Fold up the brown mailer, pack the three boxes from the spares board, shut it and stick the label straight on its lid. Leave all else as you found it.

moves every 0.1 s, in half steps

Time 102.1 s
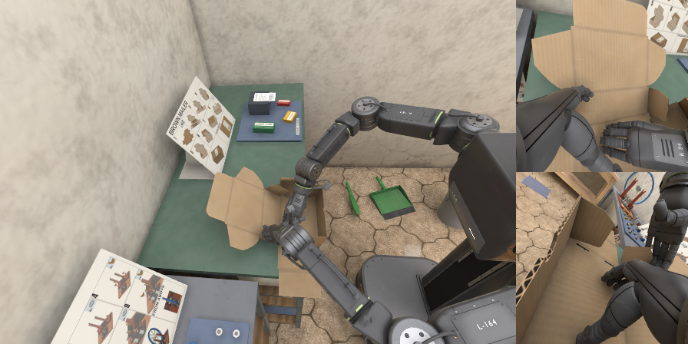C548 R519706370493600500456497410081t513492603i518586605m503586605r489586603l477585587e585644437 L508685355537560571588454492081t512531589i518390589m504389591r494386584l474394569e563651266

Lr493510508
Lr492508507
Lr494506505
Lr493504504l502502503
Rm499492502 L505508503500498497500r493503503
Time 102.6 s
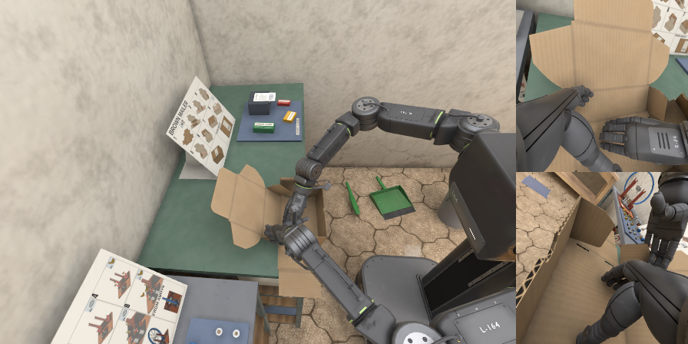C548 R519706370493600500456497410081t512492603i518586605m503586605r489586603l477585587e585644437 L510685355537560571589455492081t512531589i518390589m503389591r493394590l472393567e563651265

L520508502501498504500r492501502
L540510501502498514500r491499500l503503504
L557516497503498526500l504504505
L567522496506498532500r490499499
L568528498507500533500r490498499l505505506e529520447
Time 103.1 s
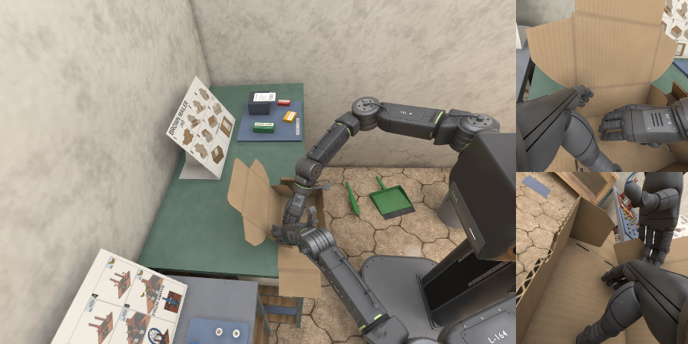C548 R519706370493600500455497410081t513492603i518586605m503586605r489586603l477585587e585644437 L517687354527565571595469493081t512531589i518390589m503389591r491392591l472392566e566652258

L564532499507500530500r490498498
L558536498507500533500r490497498l505504506
L550536500507500536500r490497497
L537534500507500536500l506506508
L521528500505500535500t500498502i500502502m500502502r495500499l506508510
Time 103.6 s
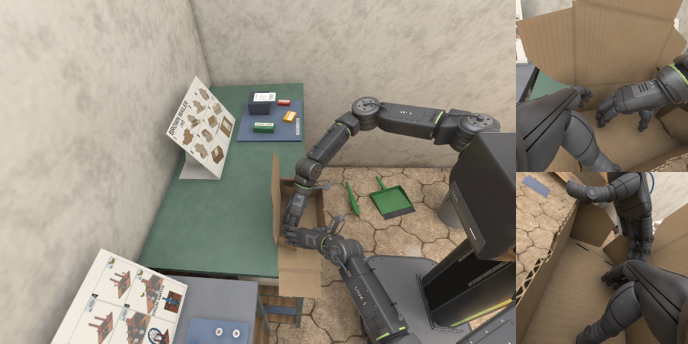C548 R519706370493600500455497411081t513492604i518586605m503586605r489586603l477585587e585644437 L526692354511568573599494491081t512531589i518390589m503389591r489392591l471391565e572658250

Rm499492502 L509518498505500525500t500497502m500501501r499500500l505506509
L499510498504498515500t500488508i500507505m500504502r500502502l505508510
Rt501505500 L493506498t498475514i500514507m500508503r500501501
L489504499t498465517i499518508m500511504r499501501l504507509
L489504499t497465515i499516506m500509503r498501500
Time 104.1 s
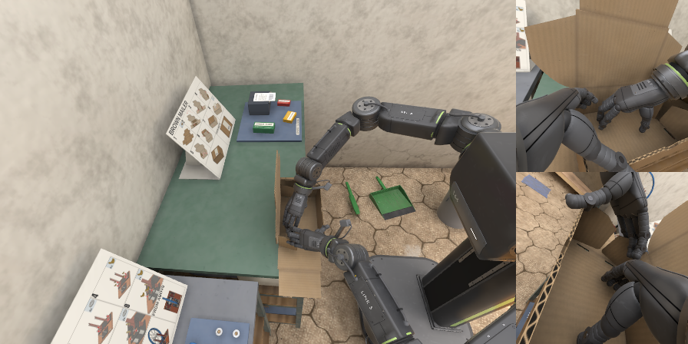C548 R520706370493600501455498411080t512493603i518586605m503586605r489586603l477585587e585644437 L526692353505567574600502491081t522515599i517406598m503399595r492397594l472395570e574662249

L487508500500498503500t495468511i500511504m500507503r498501501l504506507
L487508500t494478504r498501501l504507507
Rt502504501 L484508500t492485503i500501501m500502502r498501501l504507507
Rm500492501 Li500500501m500502502r497502502l504508508
Lt491479503i500510505m500511507r497507505l504512511
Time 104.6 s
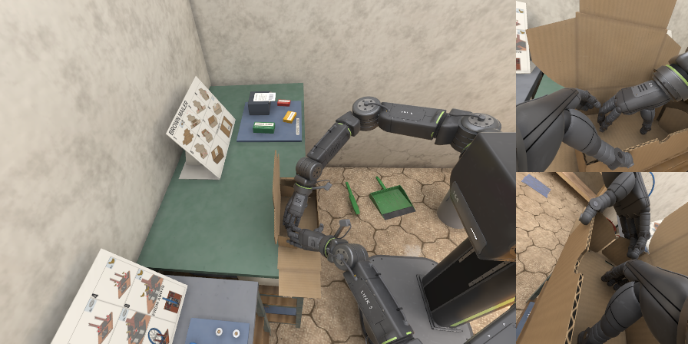C548 R520706370493600501455498411080t512494603i518586605m502586605r489586603l477585587e585644437 L526692353504567574600503491081t522505603i517413601m504405599r493402597l473398574e574662249

Rt503504501m500491501 Lt492479502i500509505m500510506r497510505l504515513
Lt493486502i500504503m500506504
Rt503503501m501491502 Lt493494501i500496500m500499501
Lt493498500i500492498m500496500
Rt503503501 Lt493500500i500492498m499496500
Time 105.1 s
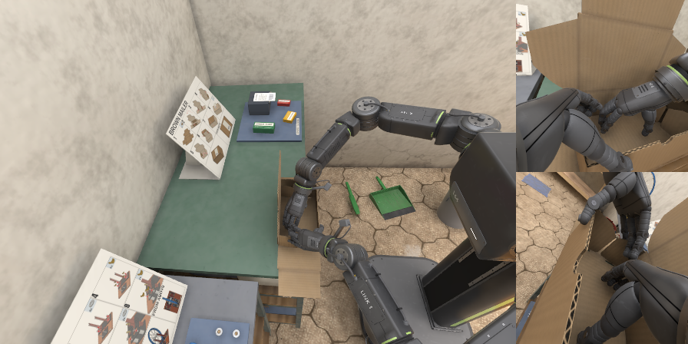C548 R519706370494600502455499411080t512494603i518586605m503586605r489586603l477585587e585644437 L525692353503568574600505492081t518508603i517415604m504410604r493414602l473405580e574662249

Lt494501499i500494498m499497499
R501522504m501491502 Lt495502499i501495498m500497499
R501504504 Lt496503499i501496499
R501480504 L496512501
R504444505501502494500m501490502 L496512501
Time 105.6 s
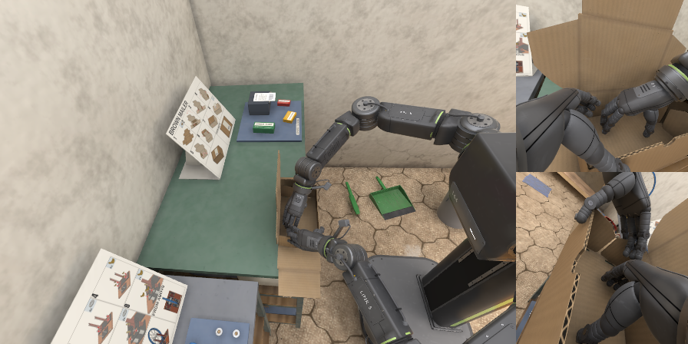C548 R519705370495600502455499411075t515496604i518586605m504582606r489586603l477585587e585644437 L524692353502568574600505492081t514513602i518407602m504407603r494415603l474405581e574662249

R507408505501504494500t500501501i500498500m501489501r500498500l500499501 Lt499501500
R514376504498504494500t498499501m500501500e508436519 Lt499500500m500501501r495497500l503508505
R519362507496506493500m499506499
R527362519492506491500m499508499
R538368539488506489500t499501500i500498500m500502499r500499500 Lt499500500
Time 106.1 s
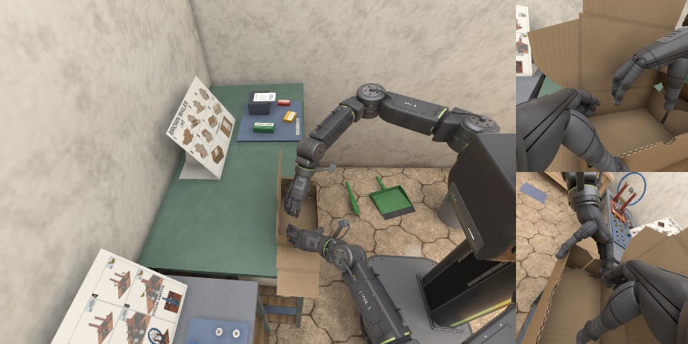C548 R522683372499600500452499412075t513495605i518584605m503583606r489584602l477584588e588634441 L524692352502568573600505492081t514513602i518407602m504407604r495415603l474406581e574662248

R553386563481506487500t500503501r500497500l500498501
R562406586476506486500t500517502i500491502m500494500
R563436606470512486500t500502499i500499500m500499500e594504581
R556466617469518484500t500511501i500493501m500497500e601514577
R543496623469528484500t500491498i500503499m500502500l500501500e598520567
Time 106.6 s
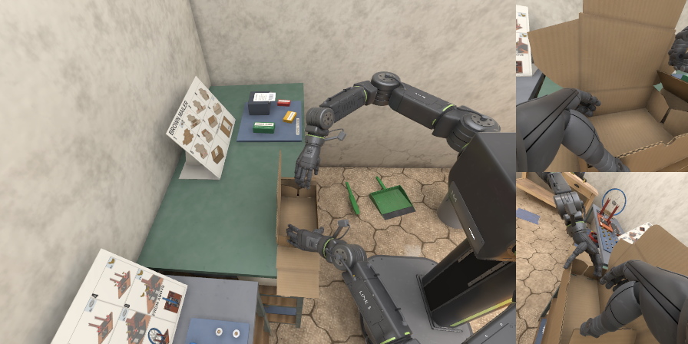C548 R533668388506598483445489417061t513505606i518577606m504579606r489581602l477582589e602631454 L524692353503568573600505492081t514513602i518407602m504407604r495415603l474406581e575662248

R532520622470536483500t500494499l500499500e593524555
R522534620472540482500
R518540615475540482500
R513532588481530487500
R508520553
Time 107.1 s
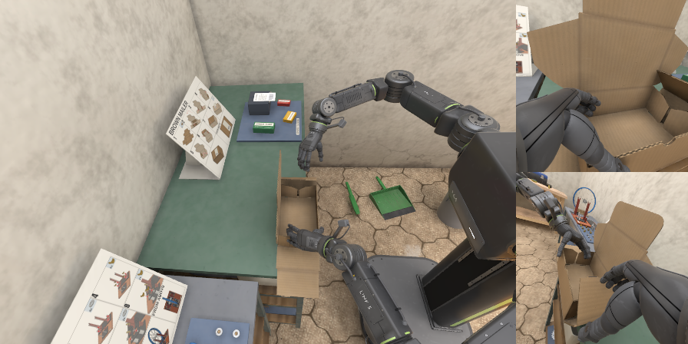C548 R538673409509593464426482435070t513498605i518580606m504581606r489581602l478579590e619636463 L524692353502568573600505492081t514513602i518407602m504407604r495414603l474406581e575662248

hold
R502504506499504498500
hold
hold
R494510508491494511500
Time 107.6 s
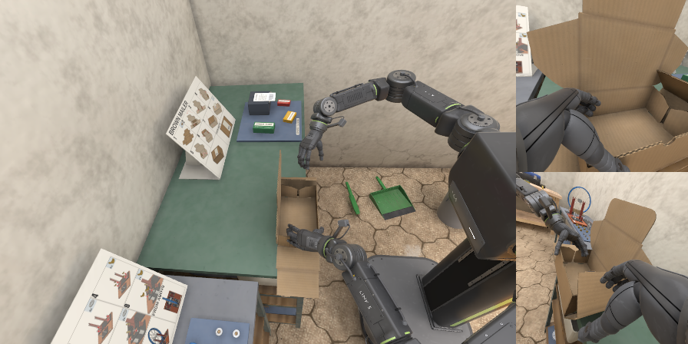C548 R538674410509592463424482437070t513498605i518580606m504581606r489581602l478578590e621636464 L524692353502568573600505492081t513513602i518407602m504407604r495414603l474406581e575662248

R484522516481486521500
R478534524472482529500
R475538529469480534500
R475540529465480537500
R474538525467480538500e479568481
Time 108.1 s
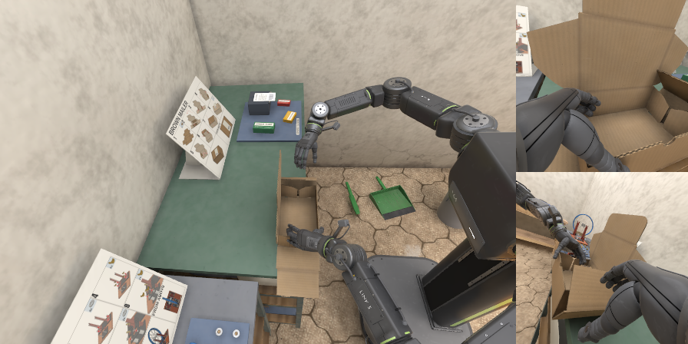C548 R534679414499586449437460434070t513498605i518581605m504581606r489581602l478578590e620643463 L524692353502568573600505492081t513513602i518407602m504407604r495414603l474406581e575662248

R472528495474480537500e471572475
R471516462481482534500e467570470
R469508429490484532500e465566467
R469508413496486529500e464564463
R468516409502486527500e460560458
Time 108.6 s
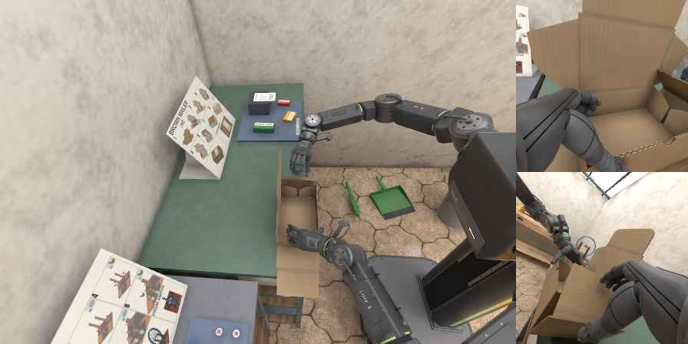C548 R527683406487578438458439433070t513498605i518581605m504581606r489581602l478578590e614655458 L524692353502568573600505492081t513513602i518407602m504407604r495414603l474406581e575662248

R470522411505486525500
R471526425510486521500
R474526441514486517500t500499500i500498500m500498500r500498500l499500500
R475524458517488511500t500508501i500496501r500495500l499499501
R477522470518488509500t500513502i500495501m500497500
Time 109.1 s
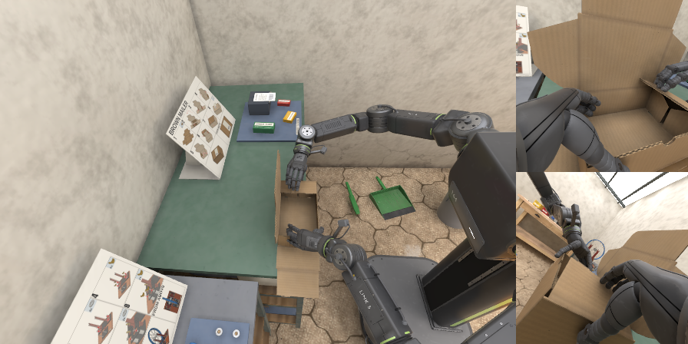C548 R522687394483580443472440425071t512495604i518579606m504579606r489578602l477577591e606662451 L524692353502568573600505492081t513513602i518407602m504407604r495414603l474406581e574662248

R483516480515492506500t500511502i500498501m500499500r500496500
Ri500499500
L500510500m499500500
hold
Rt500506500
hold
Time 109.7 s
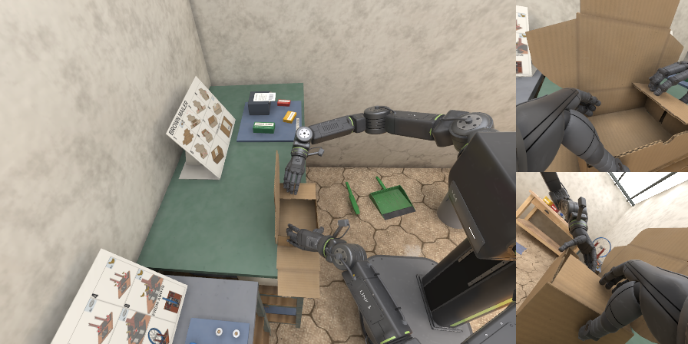C548 R520689393483583447475444421066t513499605i518577606m504579606r489575602l477577591e603661448 L524692353502568573600505492081t513513602i518407602m504407604r495414603l474406581e574662248

R499502496502500499500
R496504495514496498500
R495508497530494498500
R493512495544490497500
R492514496551490496500t500507501i500498500m500498500r500498500l500498501
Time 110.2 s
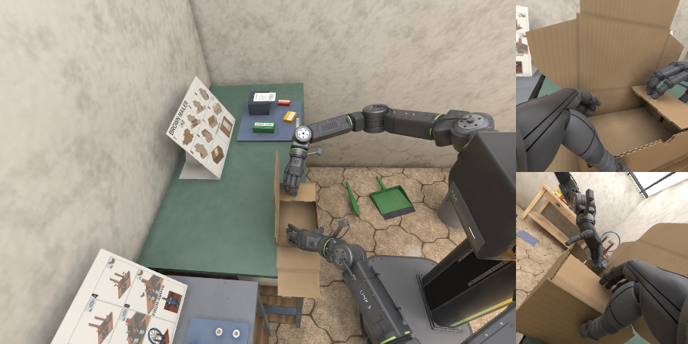C548 R519690393486590459477456413064t513502605i518577606m504579605r489575602l477577591e601659448 L524692353502568573600506492081t513513602i518407602m504407604r495414603l474406581e575662248

R492514496553488495500
R493522498551488496500t500505500
R491538502543488493500e465472477 Lt499499500i500501500m500501500r495500500l503509506
R491556505535488492500t500503500i499495501 Lt500505498i500494496m500494496r495487494l503498498
R492574506t500504500i500491501m500493501r500499500l500499500 Lt500507497
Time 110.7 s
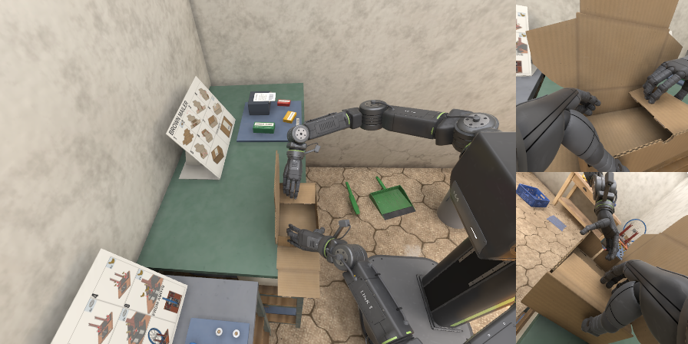C548 R519694394491598481484480403058t513508605i517578606m504579605r489574602l477575592e595652445 L525692353503568573600505491081t513515601i518406601m504404602r495410601l474403579e574662249

R491570505t500505500r500498500l500498500 Lt499505497i500495497m500496497r495489495l503500500
R499542508506498498500t500501500i500496500r500499500l500498500 Lt499505497i500497498m499498499r494491495l503502501
R503526510t500501500i500496500m500497500l500497500 Lt500502498r493492496l504504503
R503516510497500500500t500501499i500496500m500496500r500499500l500497500 Lt499501499r492491496l504505504
R502510509494500499500 Lt500500499r492492496l505506505
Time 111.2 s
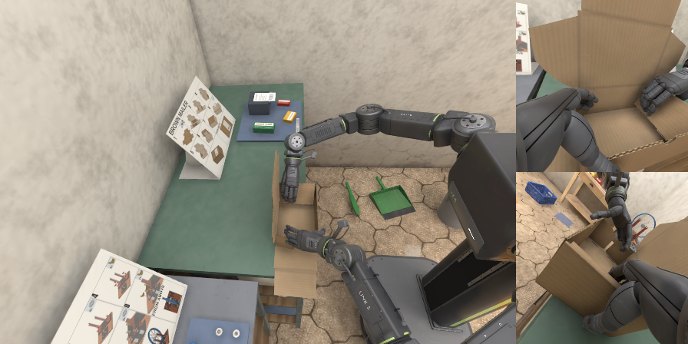C548 R518701395493599485485484402050t513511605i518573606m504574605r489573602l477571592e593655443 L524693353503568574600504492081t513521597i518401598m504399599r494402597l474399575e575662248

R501508507494500499500t500503499i500496500m500497500l500498500 Lt500500501r491492496
R499506508494500499500t500504500i500494500m500496500l500496500 Lt501500500r490492496l506507505
R501506507494500499500t500504500m500495500 Lr492492495l507507506
R501504507t500505499i500493499m500495499l500496500 Lr491492495l507508506
R501504504t500506499i500492499m500494499r500499500l500497500 Lt499500500l508509506
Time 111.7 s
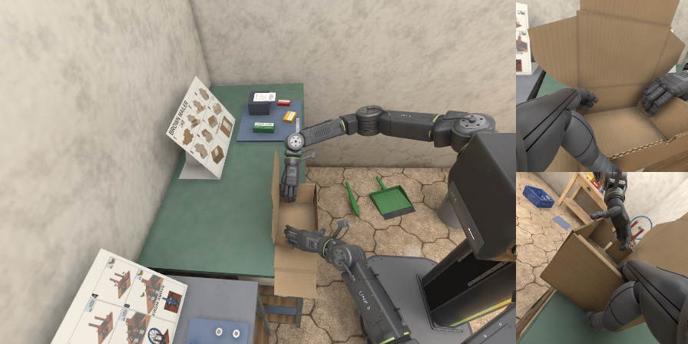C548 R518703397493598481485480403038t514517604i518567605m504568605r489572602l477566592e593656442 L524693353503568573600504492081t514521597i518401598m504399599r493401597l473399575e575662248

R500502503t500507499i500492499m500494500l500496500 Lt499500500r490492495l508509507
R501502502t500508499i500492499m500494500r500498500l500496500 Ll509510507
R501502502502500499500t500508499i500492499m500494500l500496500 Lr489491495l509510507
Rt500509498i500492499m500494499r500498500l500495500 Ll509511507
R502502499t500509498i500491499m500494499r500498500l500495500 Lt500499501r488491494l510511507
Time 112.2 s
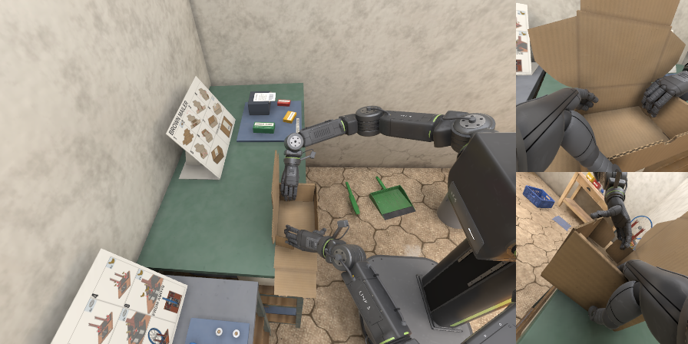C548 R518703397493598481485480403025t513524603i518561605m504562605r489570602l477561592e593657442 L524693353503568573600505492081t513521597i518401598m504400600r493401597l473400576e574662248

Rt501510497i499490498m500494499r500498500l500499500 Ll510511507
Rt501512496i499490498m500494499r500497499l500499500 Lr487491494l511511507
R501500502t501514496i499490498m500494499 Ll511511507
Rt501515495i500489498r500497500 Lt499499500r486489493l511511507
Rt501516495i500488498m500493499r500497500 Lr485489493l512511507
Rt502518494i500487497m500492498 Ll512511507
Rt502519494i499486497m500491498r500497500 Lr484489493l512511507
Rt502521492i499485496r500497500 Ll513511506
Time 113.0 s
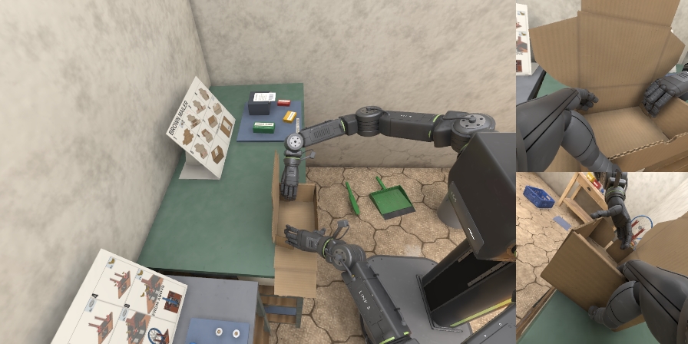C548 R518703397494598481485480403023t513525604i518559606m504560606r489563602l477561592e593657442 L524693353503568573600505492081t513521598i518401598m504400600r493401597l473400576e574662249

Lr483490492l513511506
Rt502523491i500484495m500490497r500497500 Ll514511506
Lr482490492l514511506
R500498500t503524490i499483495m500489497r500497500l500498500 Ll514511506
Rt503526489i499483495r500497499 Lr481489492l515511506
R498496501 Ll515511506
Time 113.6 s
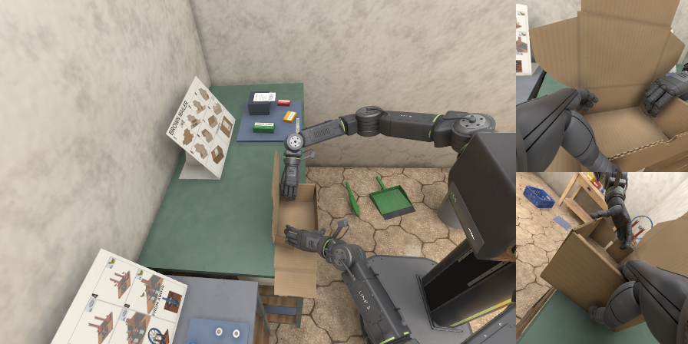C548 R517703397494598481485480403022t513525604i517559605m503560606r489561602l477560592e593657442 L524693353503568573600505492081t513521598i518401598m503400600r492401597l473400576e574662249

Rt503528487i500482494m500489496r500496499 Lr480489491l516511506
R498496501500502500500i499481494r500497500 Lr480490491
Rt503522491i499486496m500492497r500498500 Lr479490491l517511506
Rt501508498i499495499m500497499r500499500l500499500 Lr479490491
R498498501t500499500i500501500m500501500r500501500l500501500 Lr478490491l518512505
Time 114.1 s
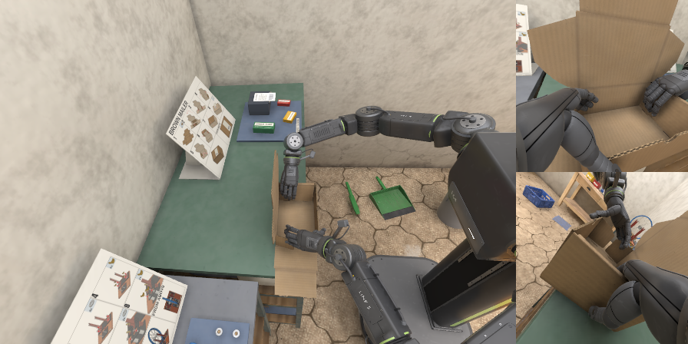C548 R517703397494598481485480403023t513524604i517559605m503560606r489561602l477560592e593656442 L524693353503568573600505492081t513520598i518401598m503400600r492401597l473399575e574662249

R498500501500502500500t500499500i500502500m500501500r500502500l500502500
R498502501t500506499i500496499m500497499r500499500l500499500 Ll518512505
Rt502523492i500486496m500492497r500497499l500499500 Lr477490490
R500502500500502500500t505536483i499478493m501487496r501495499 Ll519512505
Rt506539478i499476491m501486495r501494499l500497500 Lt501500500r476490490l519512505
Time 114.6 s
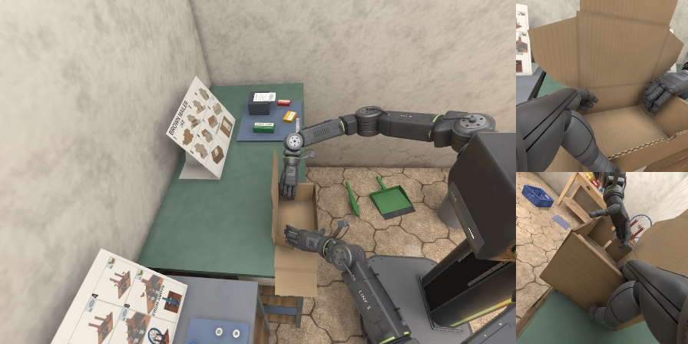C548 R517703397493598481484480403021t513526604i517559605m503560605r490561602l477561592e593656442 L524693353503568573600505492081t513520598i518401598m503400600r492401596l473399575e574662249

hold
Ri500478492 Ll520512505
Rt505535479i500484494m500494498r500496499l500496499
Rr500496499l501495499 Lt499500500r475490490l521513505
hold
Rl500497500
Ll522513505
hold
Lr475490490
Ll523513505
hold
Ll524514505
R497498497
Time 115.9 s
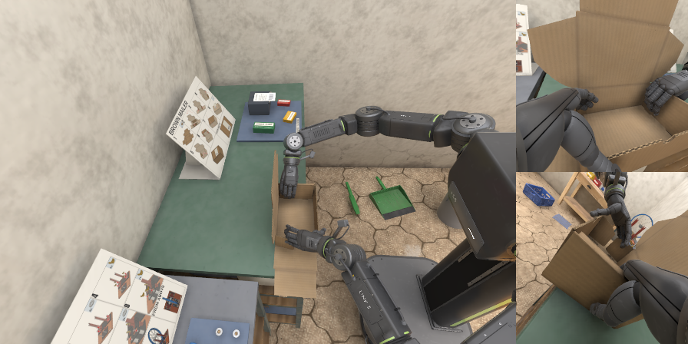C548 R517703398493598482485481403011t513529603i516552604m504554604r490555601l477556591e593656442 L524693353503568573600505492081t513521597i518401598m503400600r492399596l474399575e574662249

Rt504528486i500488496m500496499
Rt501510497i500496499m500499500r500499500l500499500 Lt500499500l525514504
R497498497t500499500i500501500m500501500r500501500l500501500 Lr476491491
R497500497499500498500t500499500m500501500r500502500l500502500 Lt501500500
Ri500502500m500502500 Lt501500500l526515504
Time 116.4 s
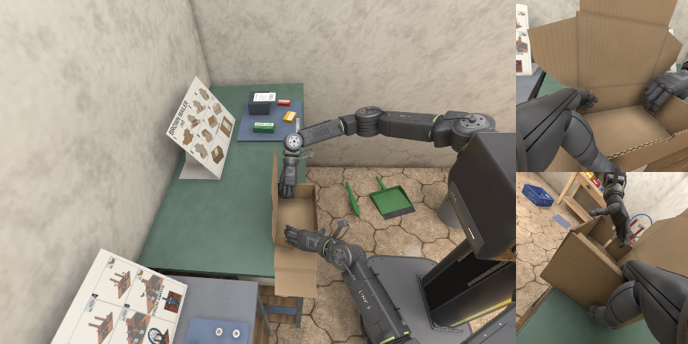C548 R516703397493598482484481403016t513525604i517553604m504555604r490556601l477558591e592656441 L524693353503568573600505492081t514521597i518401598m503400600r492399596l474399575e574662249

R500502497500500500500i500501500m500501500r500501500
Rt500502499m500499500r500498500 Lt499500500
Rt499499500i501501501m500500501r500499501 Lr476492491l527515504
Ri501499501m500498501r500497501
Rt499498501m500497501r500497501 Lt500500501l528515504
Ri500497501r500496500
Ri500496500m500496500r500495500 Lt501500500
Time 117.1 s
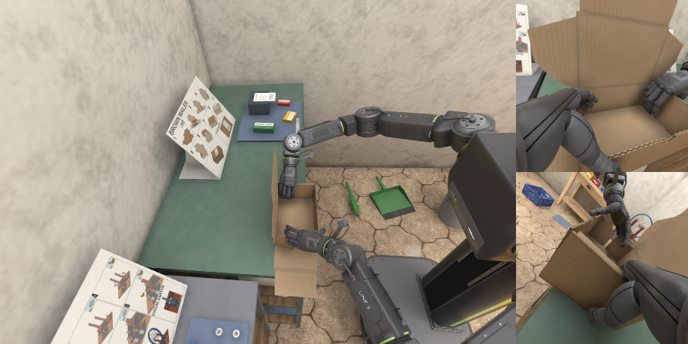C548 R516703397493598482484481403017t512523605i517553606m504552605r490553602l477558591e592656441 L524693353503568573600505492081t513521598i518401598m503400600r492400596l474399575e574662249

Ri500495500m500495500r499500500 Lt499500500
Ri500494500m499500500 Lr476491492
Rt500502500i500498500m499500500r500499500 Ll529517504
Rt502518495i500492497m500496498r500497499l500499500 Ll529517504
Rt504533486i499484492m501491496r501495498 Lr476493492
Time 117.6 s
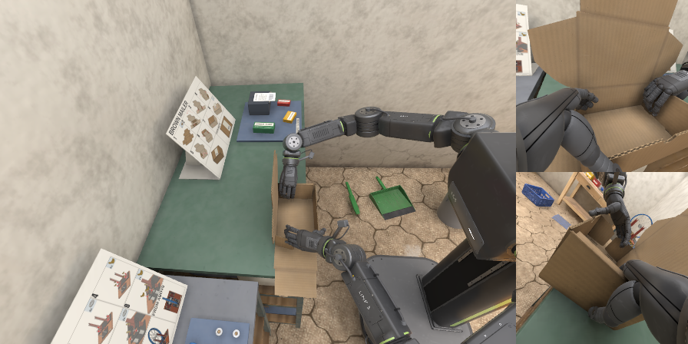C548 R516703397493598482484481403013t512525605i518549606m503551605r489552602l477558591e592656441 L524693353503568573600505492081t513521598i518401598m503400600r492399596l474399575e574662249

Rt506541476i499478488m501487494r501493498l500498500
Rt506539477i499478488l500498500
Rt506537478i500482491r500496499l500497500 Lt500499500l529518504
Rm500493497r500497499l500496500
hold
Rl501497500 Lr476492491l530518504
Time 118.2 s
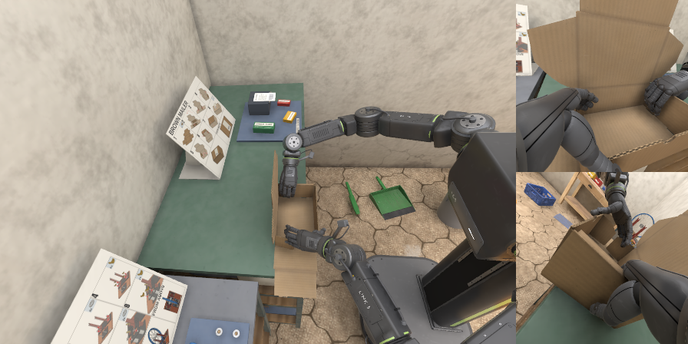C548 R516704397494598483485482403004t513529604i516544604m503546604r490548601l477554591e592656441 L524693353503568573600505492081t513521598i518401598m503400600r492401597l474399575e574662249

Rt505537477 Ll530518504
Lr476492491l530519504
Ll530519504
Ll530519504
R499504498r500497499l499498500 Ll530519504
R499510498 Ll530519504
R499518498 Lr476490490l530519504
R500524500t505534480i500486493l500498500 Lt499500499l531519504
R500526500t504530485i501489495m500495498 Ll531520504
Rt502522491i500492497m500497499r500498499 Lt500501500l531520504
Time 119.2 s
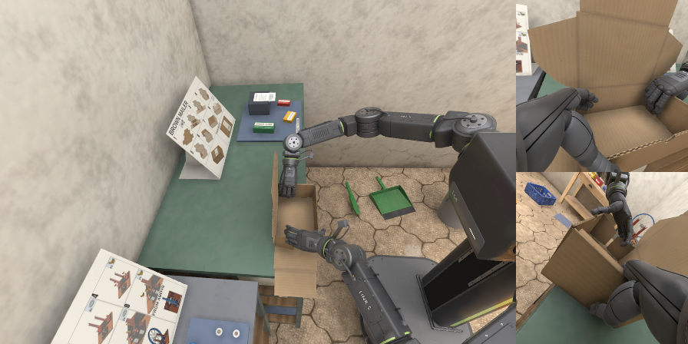C548 R516704397493598483485482403004t513528604i520544604m503546604r490547601l476553592e591657440 L524693352503568573600505491081t513520597i518401598m503400600r492401596l474399575e574662249

R500526500t500508498i497497499m500499500r500499500l500499500 Lt502501500l531520504
Rt499500500i497501500m501500500r500501500l500501500 Lr476490490l531520504
R500528500t500499500i498501500m500501500r500502500l500502500 Lt500500501l531520504
R501528502i499502500m500502500r500503500l500503500 Lt499500500r475489490l531520504
R501530504t500501499i499502500m500502500r500502500 Ll531521504
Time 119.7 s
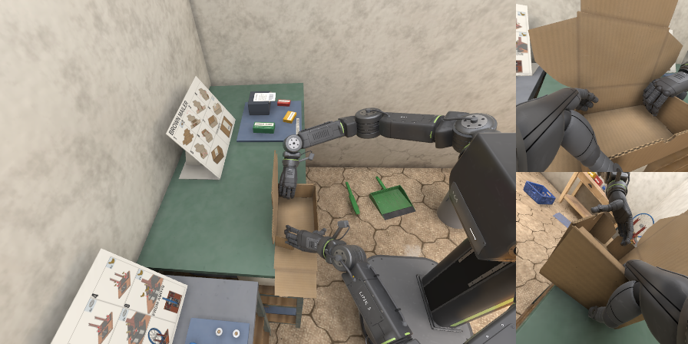C548 R516705397492598483485482403010t512524604i516545604m503547604r489549601l476554592e591657440 L524693352503568573600505491081t513521598i518401598m503400600r492401596l474400575e574662249

R501532504t500502499m500502500l500502500 Ll531521504
R501532504t500503499 Ll531521505
Rt500504499 Ll531521504
Rt501509498i502500500r500498501l501499500 Lr475489490l531521504
Rt502519494i501495498m500497499r500495501 Ll531521504
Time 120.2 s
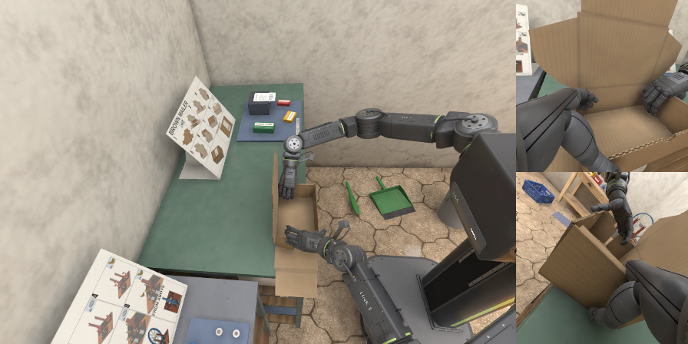C548 R516705396491598483485482403012t513523604i516547604m503549604r489550601l476556592e591657440 L524693352503568573600505491081t513521597i518401598m503400600r492400596l474400576e574662249

Rt503529488i501489495m500495498l501498500 Ll531521504
Rt504531487i500489495m500494498 Ll531521504
Rt503529488i500492497 Ll531521504
Rt503526490i500495498m500499500l501499500 Ll531521504
R504528505t502517494i500498499 Lr475491489l531520504
R504514505t501506499i500499500l500499500 Ll531520504
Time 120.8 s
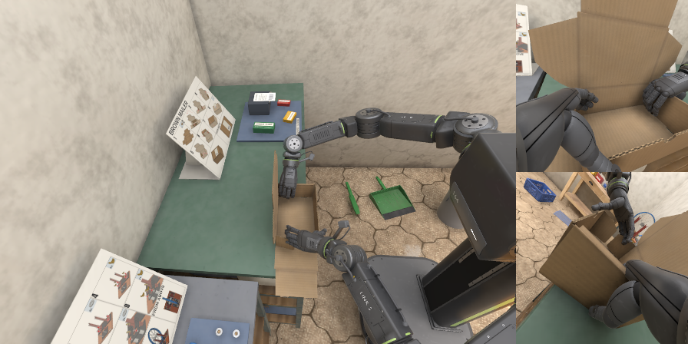C548 R516705397491598485485483403006t513525604i518543603m503545603r489546602l477554592e591657440 L524693352503568573600505491081t513521597i518401598m503400600r492401597l474400576e574662249

R504498505493498495500t500501500 Ll531520504
R503478503t500500499i500500499m500500499r500501500l500501500e498488504 Ll531520504
R501458504t500502500i500498499m500499500r500499500l500501500e498478507 Ll531520504
R503434503t500502499i500499499m500500499r500501500 Lr475487488l531520504
R503418500t501500499i500502500m500503500r500503500l500504500 Lt500499501l531520504
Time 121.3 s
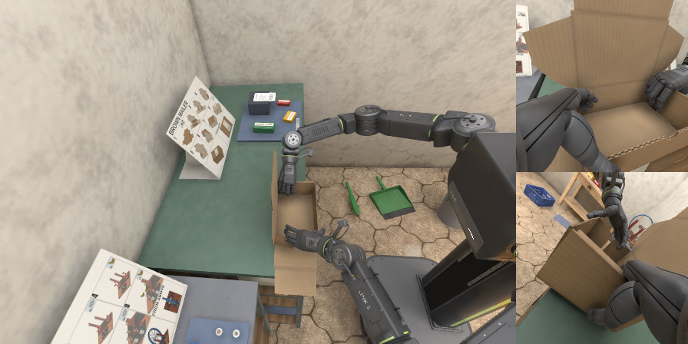C548 R516699397493598482485482403011t512520605i518542602m503544602r489546602l476555592e591655441 L524693353502568573600505492081t513521597i518401598m503400600r492401597l474401577e574662249

R504410499t501495499i500513501m500513501r500508499l500508500 Ll531520503
R503408497t501502499i500508502m500508502r500508500l500505500 Lr475488488l531519503
R505422491501500502500t501497500i500512502m500511502r500509500l501508500 Ll530519503
R507442484504500502500t500498500r500509500l500503500 Lt499499500l530518502
R509462474508502504500t500492501i500512501m500511501r500511500l500507500 Lr476489489l530518502
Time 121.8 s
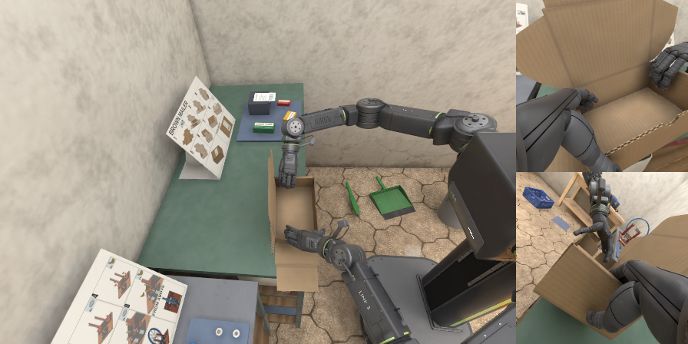C548 R516684396493598483485482403028t513517604i518557605m503558605r489558602l477564592e592648443 L524693353503568573600504492081t513521598i518401598m503400600r490399595l474403578e575662248

R513480466511502504500t500499501i500505501m500504501r500505500l500501500 Ll530517501
R514490460514502507500t500495500i500509500m500507500r500507500l500505500e497482503 Ll530516501
R515494459514502507500t500499500i500503500m500502500r500502500l500501500 Lr478492491l530514500
R515496456515502506500t500495500i500508500m500507500r500507500l500507500 Ll530513499
R514498454515502506500t501501500i500503500m500503500r500503500l500503500 Lr479493492
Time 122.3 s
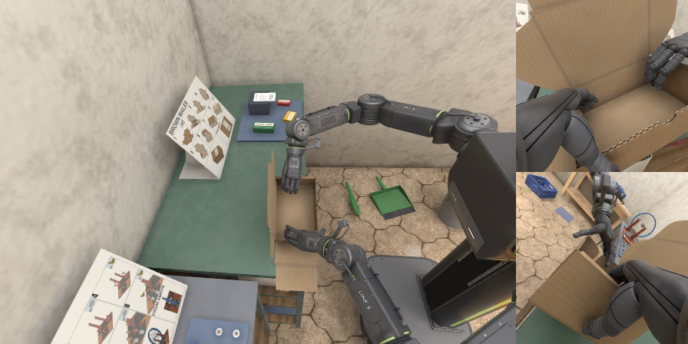C548 R518682389489599493484491402052t511502604i518567605m503567605r489567602l477571592e592645444 L524693353503568573600504492081t512521598i518401598m503400600r488397595l474403579e575662248

R514508454515502506500t502498500i500508500m500508500r500508500l501505500 Lr479494492l529513499
R514524454514502507500i500507500m500507500r500507500 Lr480495493l529510498
R510562463i500506500 Lt501499501l529510498
R507600474t500507500l500502499 Lr481496494l529509497
R503620485t500511501 Lr481498496l529509498
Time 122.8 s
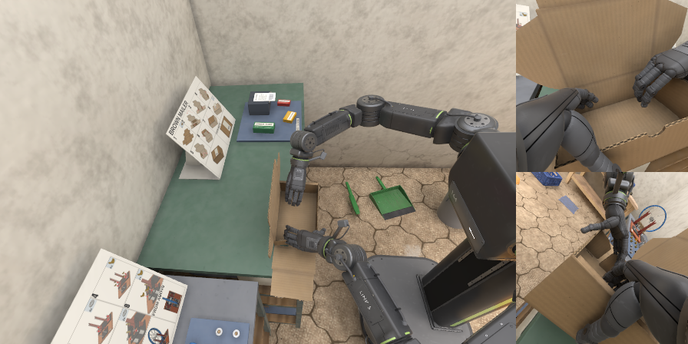C548 R520691384486599500483498401065t514497604i518575605m503574605r489575602l478574592e591646444 L524692352502568573600505493081t513521598i518401598m503400600r488394592l472400576e575662248

R502620490t499512500e501552486 Ll530510499
R501606492t498510500e497542484 Lr482501498l531511500
R499584493l499503499 Lt500500499r482503499l531511500
R501558494503500500500 Lr482503500l531511500
Rt499504501 Lr483504501l527509498
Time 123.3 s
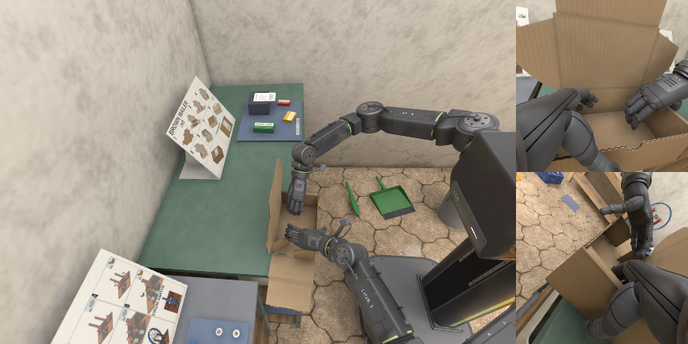C548 R521706383486599500484497401055t512507604i518575605m503575605r489575602l478574592e591653442 L525692353502568573600506492081t513520597i518401598m503400600r481393592l478408583e574662249

Lt500501500r486506501l526507495
Rt500499501 Lr504505503l510498497
Rt500498500 Lr514502503l501495496
Rt500498500 Lr516501503l498493495
Rt500497500i500500501 Ll498493495
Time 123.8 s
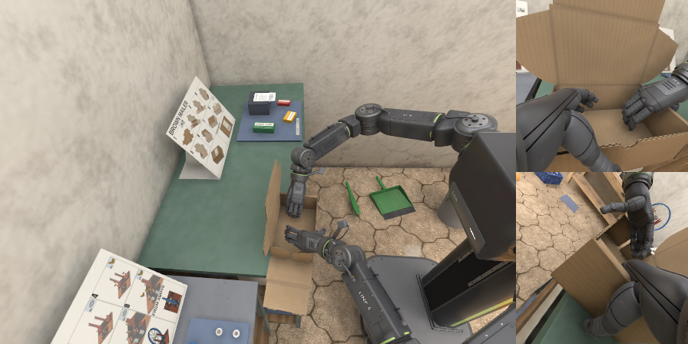C548 R520706382485599498484496401055t512507605i518575605m503575605r489575602l477574592e591654441 L524693353504567574600503492081t513521598i518401598m503400600r486398596l478408583e575663249

Rt500496500 Ll498495496
Rt500495500 Lr502501500l499497498
Rt501495500i500500501 Ll499498498
L500484500r501500500
Rt501496500 L500458500r501500500e491470495
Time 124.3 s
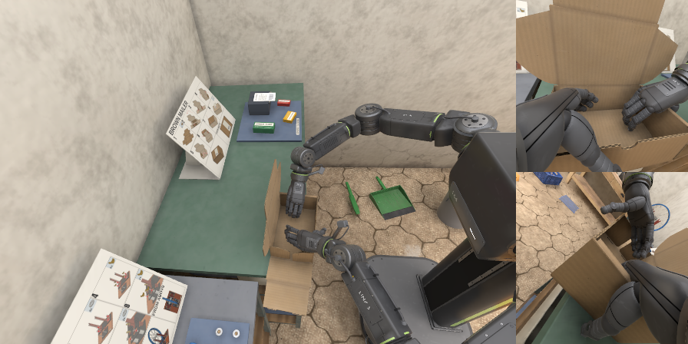C548 R520706382485599498484495401059t512503605i518575605m503575605r489575602l477575592e592654441 L524693353504567574600503492081t513521598i518401598m503400600r489400596l476404580e574662249

Ri500500501 L498428491500502500500
Rt501498500 L496406480498504501500
Rt501507500i500496500m500498500r500495500l500497500 L493410448496510501500
Rt501520500i500490500m500495500r500494500l500496500 L491432414493520501500t500499500m500502501l499500500
Rt502534495i500482498m500491499r500497500l500501500 L489456384490526501500t500497501m500502500r500502502
